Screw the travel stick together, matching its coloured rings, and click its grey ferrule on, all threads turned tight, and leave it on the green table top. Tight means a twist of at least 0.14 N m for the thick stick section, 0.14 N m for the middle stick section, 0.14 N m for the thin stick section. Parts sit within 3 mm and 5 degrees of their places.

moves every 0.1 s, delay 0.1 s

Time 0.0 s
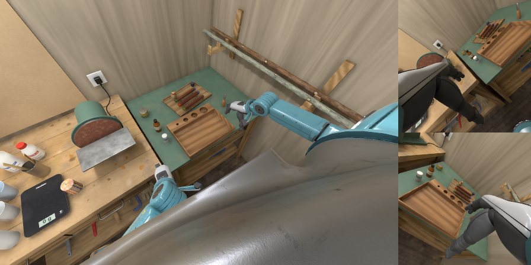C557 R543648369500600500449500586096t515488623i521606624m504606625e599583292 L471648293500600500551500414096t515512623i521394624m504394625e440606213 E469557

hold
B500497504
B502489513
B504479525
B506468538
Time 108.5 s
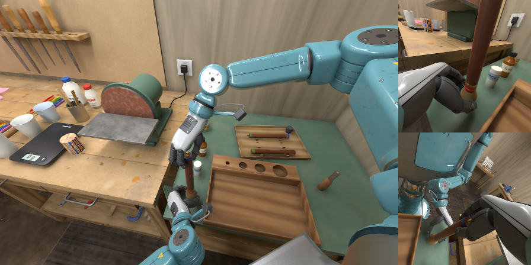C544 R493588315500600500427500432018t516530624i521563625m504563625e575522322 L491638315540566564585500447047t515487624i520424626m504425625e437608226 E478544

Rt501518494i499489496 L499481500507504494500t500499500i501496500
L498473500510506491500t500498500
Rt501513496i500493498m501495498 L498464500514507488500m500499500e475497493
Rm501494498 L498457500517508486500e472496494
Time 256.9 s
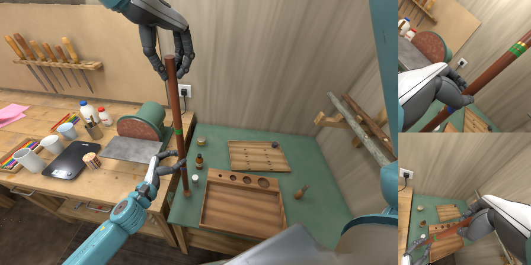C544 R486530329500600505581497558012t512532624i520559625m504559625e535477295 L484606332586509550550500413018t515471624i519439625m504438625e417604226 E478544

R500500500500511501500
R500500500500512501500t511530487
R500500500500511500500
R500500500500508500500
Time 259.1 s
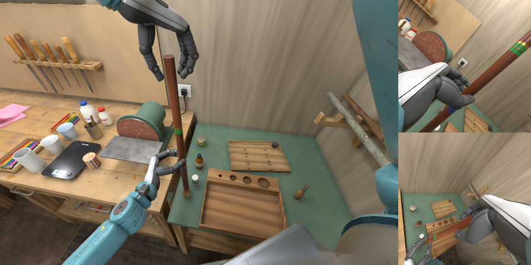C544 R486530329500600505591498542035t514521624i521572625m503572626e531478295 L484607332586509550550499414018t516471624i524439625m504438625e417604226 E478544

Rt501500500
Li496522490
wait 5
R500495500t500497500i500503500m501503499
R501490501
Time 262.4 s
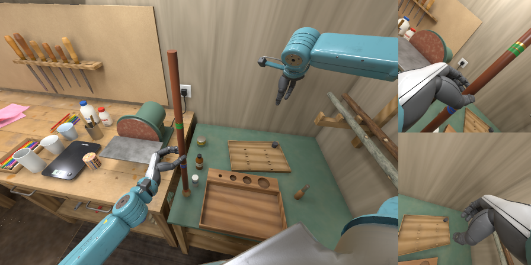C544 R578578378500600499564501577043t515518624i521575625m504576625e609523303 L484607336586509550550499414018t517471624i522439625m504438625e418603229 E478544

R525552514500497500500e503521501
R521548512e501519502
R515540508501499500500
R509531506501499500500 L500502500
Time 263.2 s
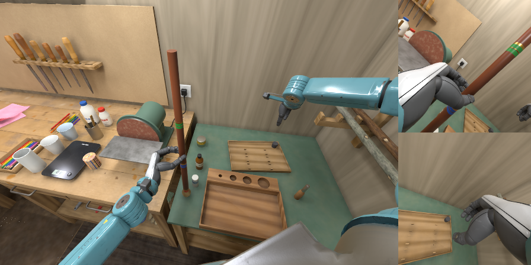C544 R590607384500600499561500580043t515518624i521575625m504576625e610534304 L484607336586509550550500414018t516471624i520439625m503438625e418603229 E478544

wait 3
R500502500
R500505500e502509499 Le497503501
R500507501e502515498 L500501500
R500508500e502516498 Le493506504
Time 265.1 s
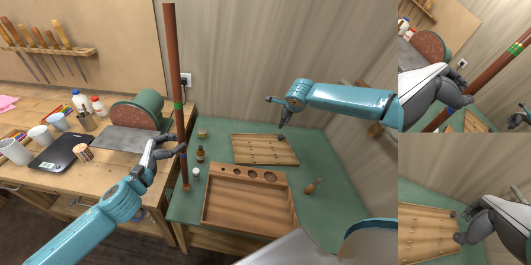C544 R592608380500600499561500579043t515518624i521575625m504576625e613543300 L485585332586509550551500414018t516471624i520439625m503438625e407596237 E478544

R500523501e501525500 Le493513511
R500523500e501523500 Le493513511
R500522500e501523501 Le494513512
R500521500e501523500 L500501500e494513512
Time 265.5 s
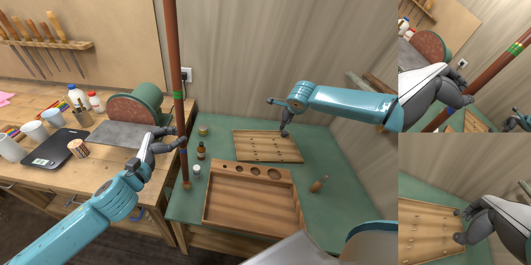C544 R593609378500600499561500580043t515518624i521575625m504576625e615544298 L486576330586509550550500414018t515471624i520439625m503438625e405593240 E478544

R500521500e501522500 Le495513512
R500520500e501521500 Le495513512
R500519500e501521501 Le496513513
R500519501e501521501 Le496513513
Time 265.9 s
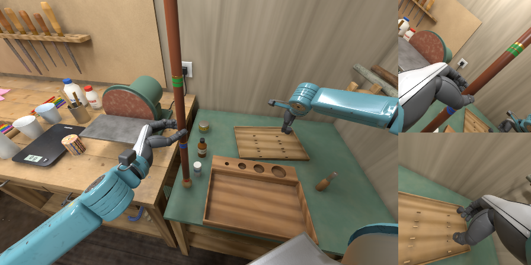C544 R594609376500600500561500579043t515518624i521575625m504576625e616545295 L487567328586509550550500414018t515471624i520439625m503438625e404589243 E478544

R500519501e501521500 Le496513514
R500517500e502520500 Le496513515
R500515500e502519500 Le497513514
R500513500e501516500 L500502500e498510512
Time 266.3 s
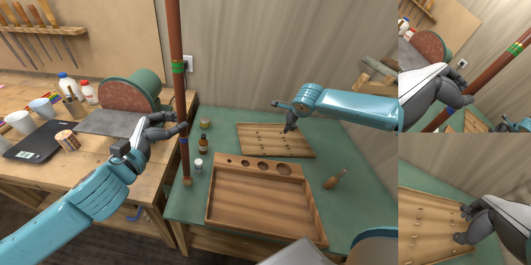C544 R595608373500600500561500579043t515518624i521575625m504576625e618544292 L488558325586509550550500414018t516471624i520439625m503438625e404586246 E478544

R500512500e501513500 Le499508509
R500510500e501510500 Le499506507
R500508500e500508501 Lt501462483
R500506500e500508500
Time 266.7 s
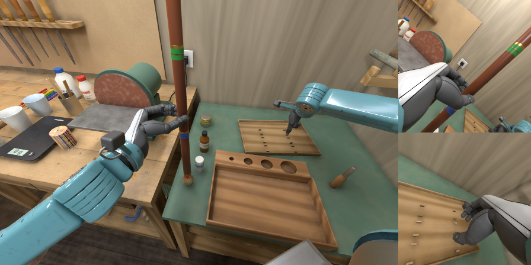C544 R596607371500600500561500579043t515518624i521575625m504576625e619543291 L489553323586509550550500414018t515471624i520439625m503438625e404583247 E478544

R500504500
R500503500
hold
hold
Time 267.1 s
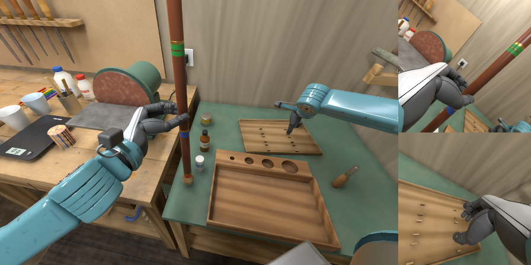C544 R596607371500600500561500579043t515518624i521575625m504576625e619544290 L489552323586509550550500414018t515471624i520439625m503438625e404582248 E478544

hold
R504501504
R509501509
R518502517
R525503525
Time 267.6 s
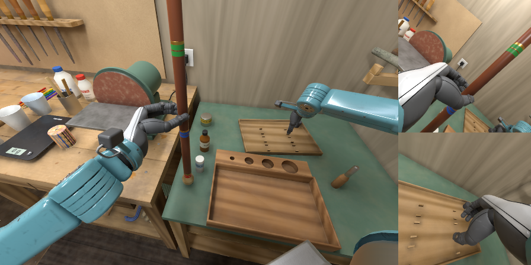C544 R598607372500600499561500580043t515518624i521575625m504576625e619544291 L489552323586509550550500414018t515471624i520439625m503438625e404582248 E478544

R532503531
R536504534501500500500
R535506533
R531507530
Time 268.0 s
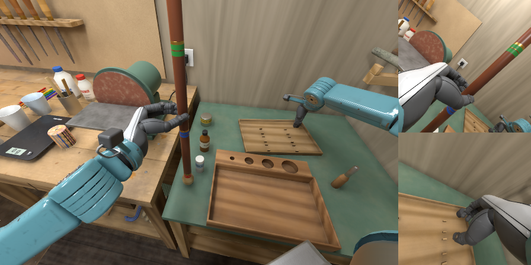C544 R612609386500600499561501579043t515518624i521575625m504576625e613549297 L489552323586509550550500414018t515471624i520439625m503438625e404582248 E478544

R524508523
R517507517
R511505511
R506503506
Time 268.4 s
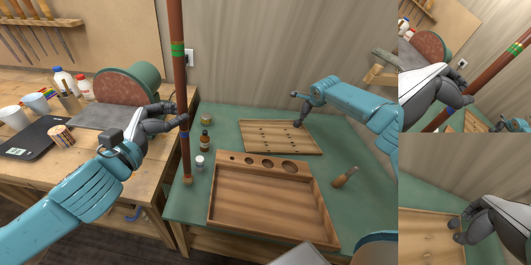C544 R622612395500600500561501580043t515518624i521575625m504576625e606553304 L489552323586509550550500414018t515471624i520439625m503438625e404582248 E478544

R502502503
R501501501
hold
hold
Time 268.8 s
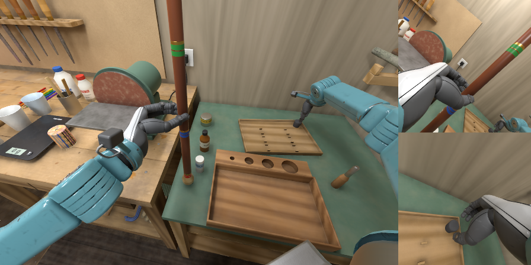C544 R623612396500600500561500580043t515518624i521575625m504576625e605553304 L489552323586509550550500414018t515471624i520439625m503438625e404582248 E478544

hold
R500504503t500502500i500498500m500499500
R500508505t501510499i500493499m500496499
R500513507t500503500i500498500m500499500
R501516507t501511498i500493499m500496499 Lt500462482m501514494
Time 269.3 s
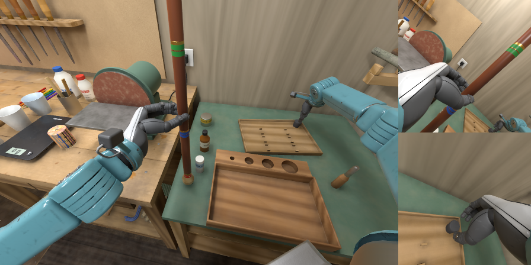C544 R623615398500600500561500579034t515523624i521571625m504574625e601555307 L489552323586509550550500414018t515471624i520439625m503438625e404582248 E478544

R500517505t500496501i500503501m500500501
R500516502500500500500
R500512500
R500509500i500501500
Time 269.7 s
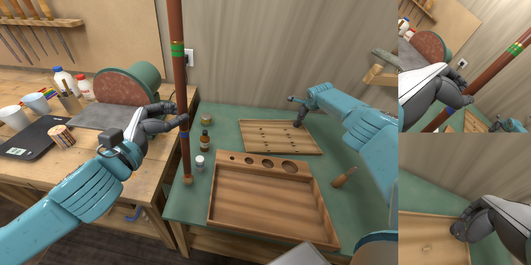C544 R623621399500600500561500579037t515521624i521573626m504573626e596557310 L489552323586509550550500414018t515471624i520438625m503438625e404583248 E478544

hold
hold
hold
hold
hold
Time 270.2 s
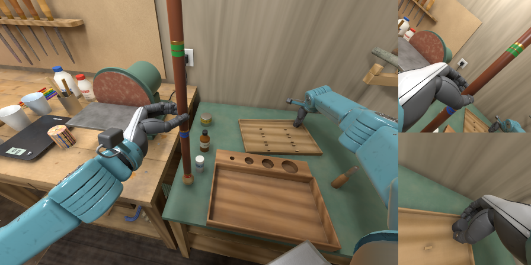C544 R623622399500600500561500579038t515520625i521573626m504573626e596558310 L489552323586509550550500414018t515471624i520438625m503438625e404582248 E478544

Rt500506500i500494500m500494500
hold
Rt500506500i500494500m500494500
Rt500505500i500494500m500494500
Rt500500499i500498500m500494500
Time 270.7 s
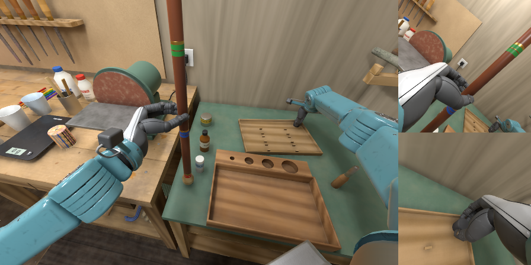C544 R623622399500600500561500579027t515525625i521568626m504567626e596558310 L489552323586509550550500414018t515471624i520438625m503438625e404582248 E478544

Rt500502499i500497499m500498499
Rt500510498i500494498m500498498
Rt501519496i499489497m501496498
Rt502524493i499486496m501493497
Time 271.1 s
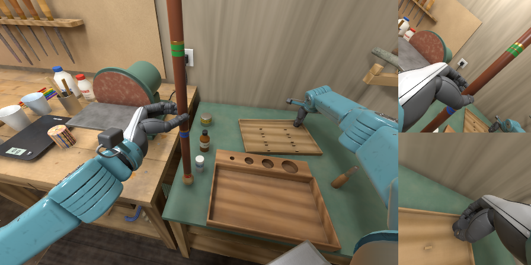C544 R623622399500600500561500579024t515526624i521565625m504565625e596558310 L489552323586509550550500414018t515471624i520438625m503438625e404582248 E478544

Rt502521493
Ri499486495m500492497
hold
R500499501
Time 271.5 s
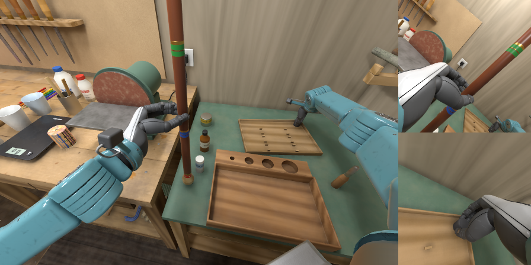C544 R623622399500600500561500579019t516529624i521564625m504563625e596558310 L489552323586509550550500414018t515471624i520438625m503438625e404582248 E478544

R500497501
R500492500
R500485500
R499476500
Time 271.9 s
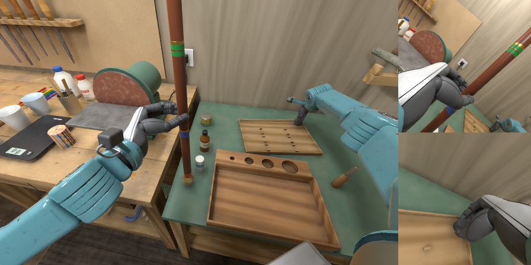C544 R623619399500600500561500580019t516530624i521564625m504563625e598556309 L489552323586509550550500414018t515471624i520438625m503438625e404582248 E478544

R498467499
R493462496
R485462491
R475467485
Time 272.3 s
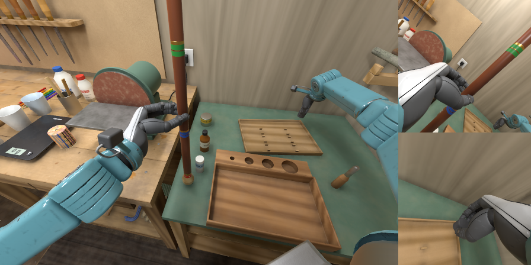C544 R619604397500600500561500579019t516530624i521564625m504563625e606550304 L489552323586509550550500414018t515471624i520438625m503438625e404582248 E478544

R465475480e520486485
R461482478
R463489479
R471493483
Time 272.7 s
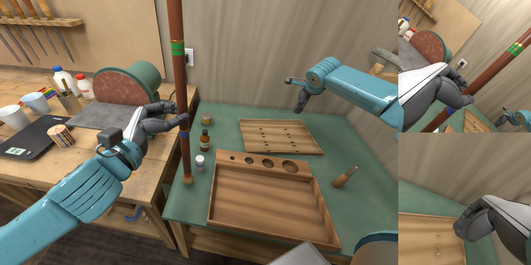C544 R605594388501600501561499579019t516530624i521564625m504563625e613545299 L489551323586509550550500414018t515471624i520438625m503438625e404582248 E478544

R481496489
R490498495
hold
R499500500
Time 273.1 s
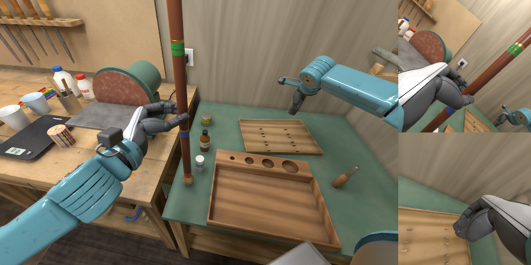C544 R599593385500600500561500579019t516530624i521564625m504563625e613545298 L489551323586509550550500414018t515471624i520438625m503438625e404582248 E478544

R500500500
hold
R500499500 L500503501
R500497500e499500500 L500504501e501500496
R500493500e499499499 Le501497493
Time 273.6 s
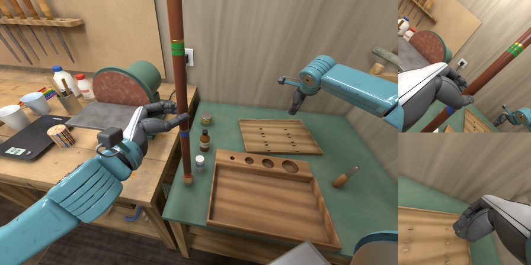C544 R599593385500600500561500579019t516530624i521564625m504563625e613545298 L489552323586509550550500414018t515471624i520438625m503438625e404583248 E478544

R500489500e498496499 Le501495490
R500486500e497493499 Le501493488
R499485501e497491499 Le502491486
R500483501e497490499 Le502490485
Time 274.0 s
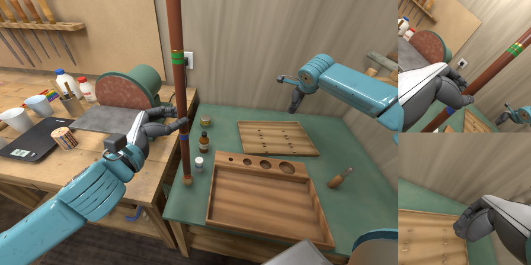C544 R598593387500600500561500579019t516530624i521564625m504563625e611548300 L488557325586509550550500414018t515471624i520438625m503438625e404585245 E478544

R500481500e496489499 Le503489485
R500480500e496488499 Le503488485
R500480500e496487499 Le504488485
R500481500e496488499 Le504488485
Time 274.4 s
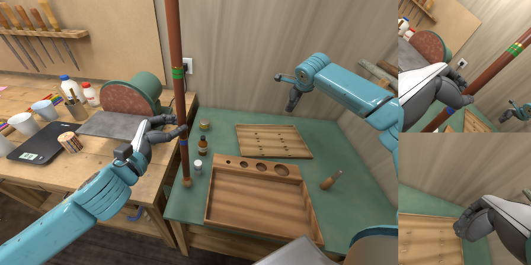C544 R597592390500600500561500580019t516530624i521564625m504563625e609552302 L487565327586509550550500414018t515471624i520438625m503438625e404588243 E478544

R500482501t500518494i500487496e495488499 Le504488486
R500483501e495490499 Le504489488
R500486501e495492500 L500503500e504491490
R500489500e496495500 Le503493492
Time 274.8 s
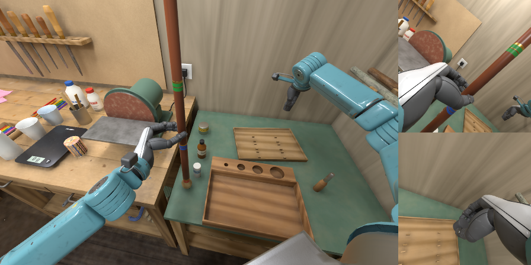C544 R596593393500600500561500580019t514530623i521564625m504563625e606555304 L486574330586509550550500414018t515471624i520438625m503438625e405591240 E478544

R499492500e496498500 Le503495494
R500496501e496502500
R500499501e497504500
Rt502519494
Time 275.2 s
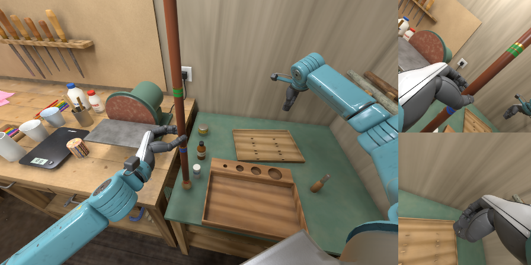C544 R596594393500600500561500579019t514530623i521564625m504563625e604558305 L486576330586508550550500414018t515471624i520438625m503438625e406592239 E478544

hold
Lt499463483
hold
R499498499500499500500
R495493497500498500500
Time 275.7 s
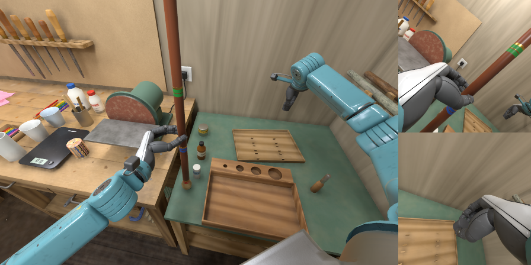C544 R596593393500600500561500580019t514530624i521564625m504563625e604558305 L486576330586508550550500414018t514471624i520438625m503438625e406592239 E478544

R489486494500495500500
R481476490500491500500t503519494
R473467485500487500500
R467459482500485500500
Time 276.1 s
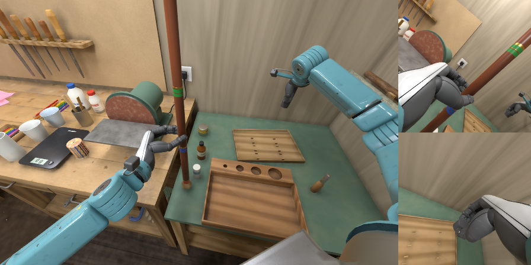C544 R588584389500600501550499587019t515530624i521564625m504563625e606556303 L486576330586508550550500414018t514471624i520438625m503438625e406592239 E478544

R464455480499483501500
R462453479499482501500
R462452479499482500500
R462452479500482500500
